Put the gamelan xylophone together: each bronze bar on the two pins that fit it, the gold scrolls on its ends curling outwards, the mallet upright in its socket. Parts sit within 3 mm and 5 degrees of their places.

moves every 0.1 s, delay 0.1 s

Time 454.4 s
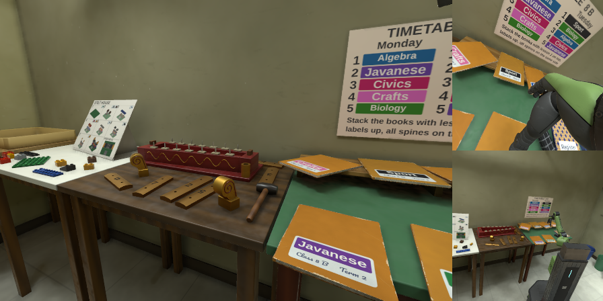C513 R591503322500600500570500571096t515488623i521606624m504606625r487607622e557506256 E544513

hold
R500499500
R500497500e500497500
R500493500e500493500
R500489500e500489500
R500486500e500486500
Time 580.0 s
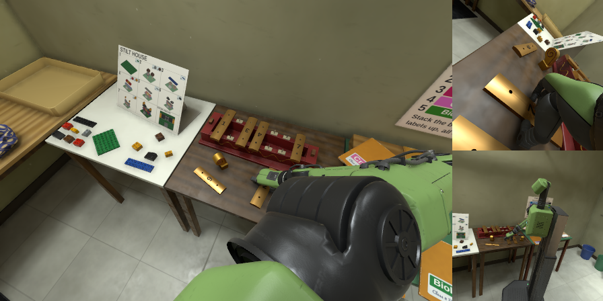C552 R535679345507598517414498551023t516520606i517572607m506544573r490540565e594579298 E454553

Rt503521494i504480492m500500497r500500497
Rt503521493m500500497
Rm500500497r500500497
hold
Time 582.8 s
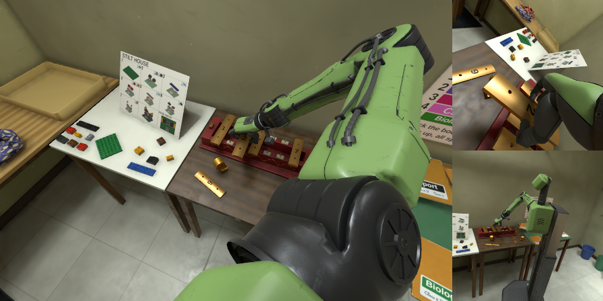C553 R514646381507598517407501536023t517520608i519572608m506545563r490542556e569542337 E454553

R499494504500499500500t502522491r500501500e497499502
Re499501501
hold
hold
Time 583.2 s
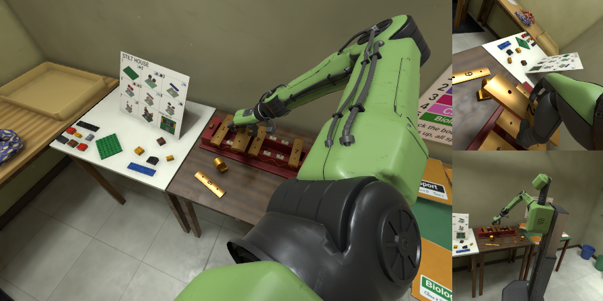C553 R513643385506599516406500533023t517520608i519572608m506545563r490543556e567540338 E454553

hold
R498498499
hold
hold
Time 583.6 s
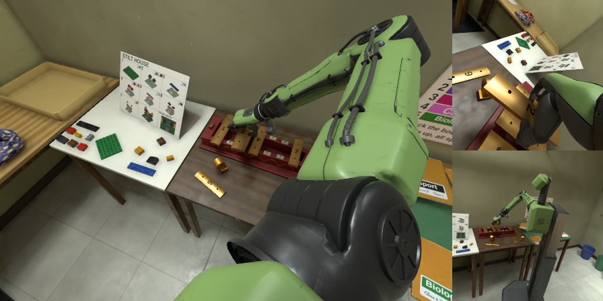C553 R513644385506598516406500533023t517520608i519572608m506545563r490543556e567540338 E454553

hold
B504500498
B516500493
B532500485
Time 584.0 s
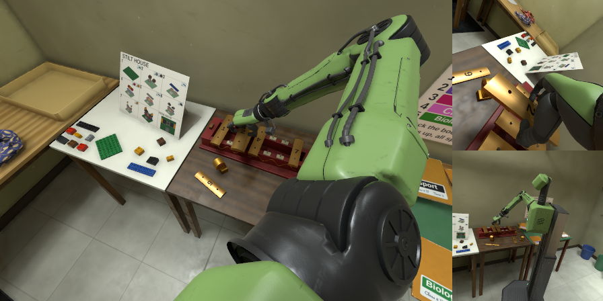C552 R513643385506598516406500533023t517520608i519572608m506545563r490543556e566540338 E454553

B545499479
B552499477
B551499478
R500498499 B542499482
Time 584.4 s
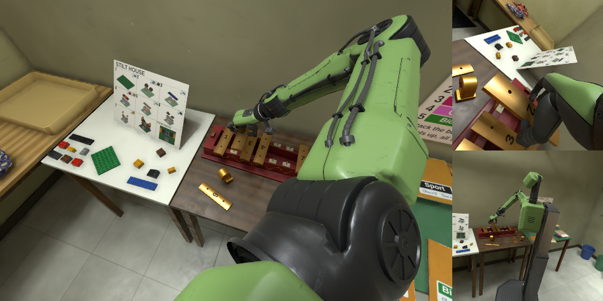C553 R513644384506598516406500533023t517520607i519572608m506545563r490543556e569540336 E454553

R501497497 B528500487
hold
hold
hold
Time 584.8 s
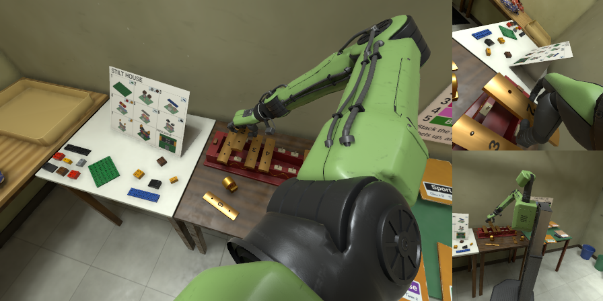C553 R513644384506599516406501533023t517520607i519572608m506545563r490543556e567540337 E454553

hold
Rt503522491
hold
hold
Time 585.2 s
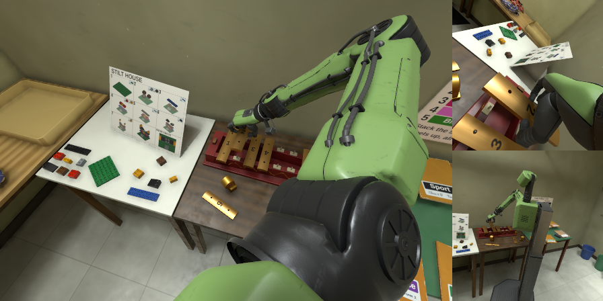C553 R513644384506598516406500533023t518520608i519572608m506545563r490543556e567540338 E454553

hold
R499497499
hold
R499497499
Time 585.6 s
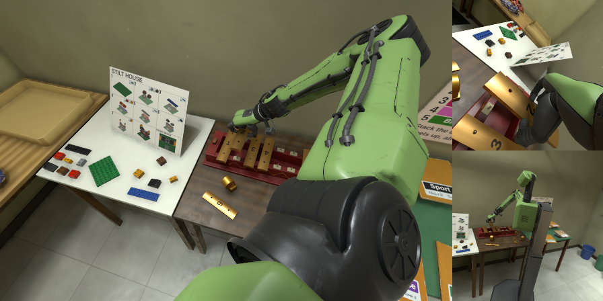C553 R513643384506598516406500533023t519520608i519572608m506545563r490543556e567540338 E454553

R499496499502499499500
R499496500503497499500
R498496501503497499500
R497497502503498499500
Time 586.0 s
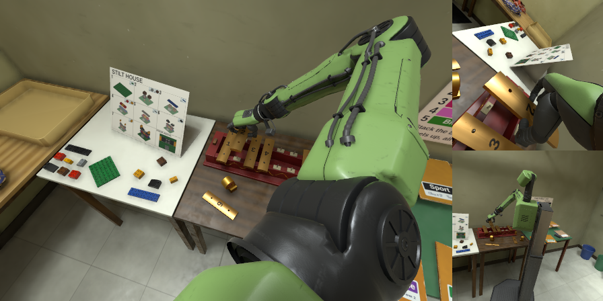C553 R513643385506598519405500531023t519520608i519572608m506545563r490543556e567540338 E454553

hold
R499498500501499500500
R499498499
hold
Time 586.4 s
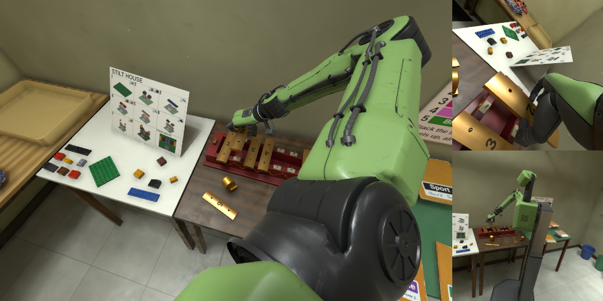C553 R513643385507597522404500529023t519520608i519572608m506545563r490543556e567540338 E454553

Re498501501
R499504500e498506501
R499512500e498513501
R499520500e498519501
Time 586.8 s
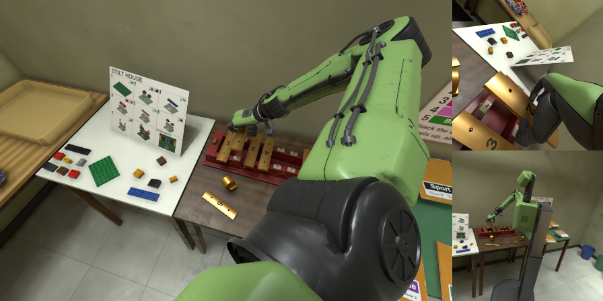C553 R513643385507597522404500529023t519520608i519572608m506545563r490543556e567539338 E454553

R498524500e498522501
R498524500e499522501
R498523500e499521501
R498521500e499521501
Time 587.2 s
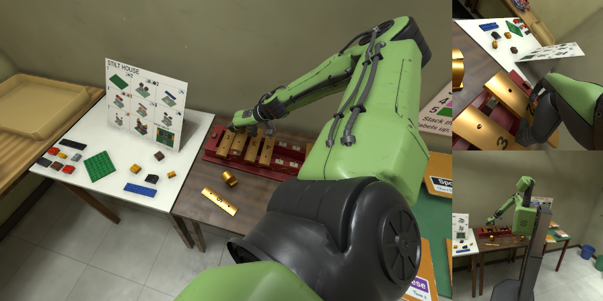C553 R513644385507597522404501529023t519520608i519572608m506545563r490543556e567539337 E454553

R498517501e498520501
R498508501e498512501
Re499504501
hold
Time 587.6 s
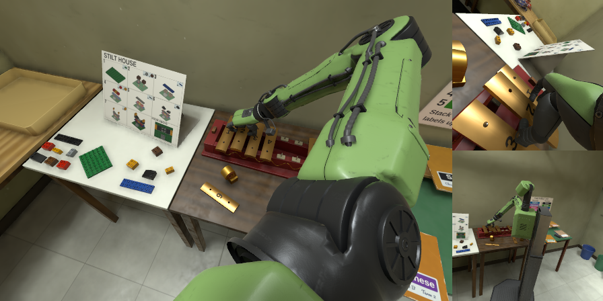C553 R513643385507597522404500529023t519521608i519572608m506545563r490543556e567540337 E454553

hold
hold
R499498501
R498496501
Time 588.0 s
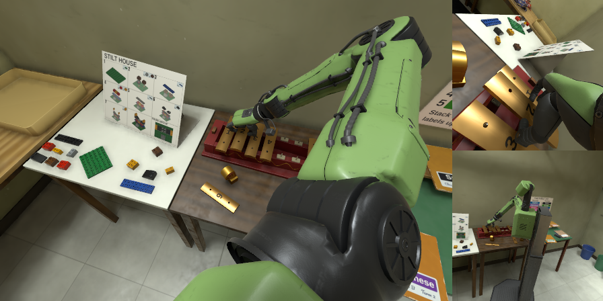C553 R513643385507597522404500529023t519520608i519572608m506545563r490543556e567540338 E454553

R498496501t500522491
hold
hold
hold
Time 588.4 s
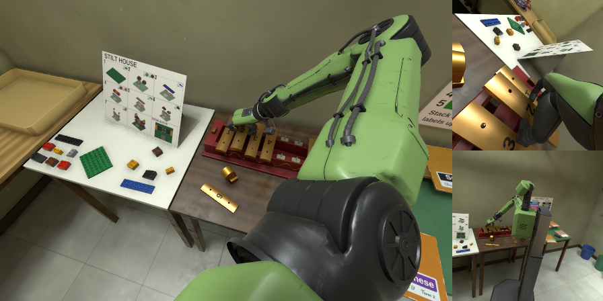C553 R512643386507597522404500529023t518521608i519572608m506545563r490543556e567540338 E454553

R499501500e501506500
R499507499e501512500
R499513500e500516500
R498514500e499518500
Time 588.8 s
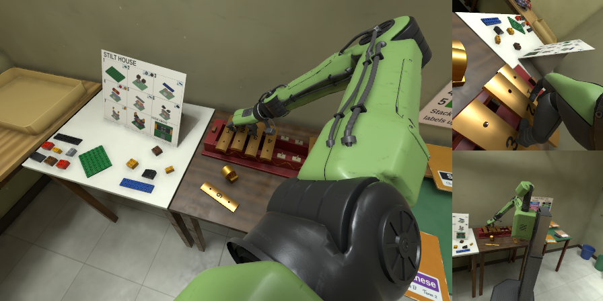C553 R513643386506597522404500529023t518521608i519572608m506545563r490543556e567539338 E454553

R498510500e499513500
Re500506500
hold
hold
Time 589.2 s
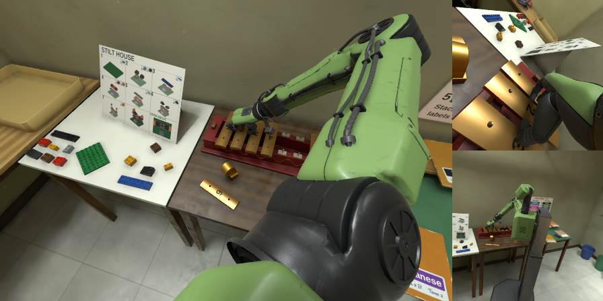C552 R512642386507597522404500529023t518521608i518572608m506545563r490543556e567539338 E454553

hold
hold
R500499500
R500502500t501518493i501484493
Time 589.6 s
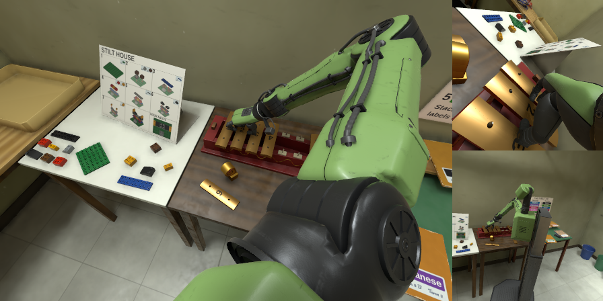C552 R512642386506597522404500529023t518521608i518572608m506545563r490543556e567540338 E454553

Rt500507498i500493498
R500501500t500499500i500501500
Rt501498500i501502500
Rt500497500i501504500
